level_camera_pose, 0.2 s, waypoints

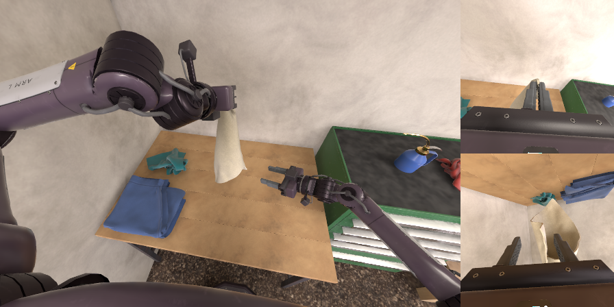R 147 582 396, -80 31 51, -54 0 -84, 60. L -12 250 422, 35 41 84, 93 -22 -29, 4. Base. Head 9 49. Camera 1605, 0 75 66, 100 0 0
R537646349420531551446500416060 L497563355535541584593478471004 B500500500 E500500

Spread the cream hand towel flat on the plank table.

L497563355535541584593478471000
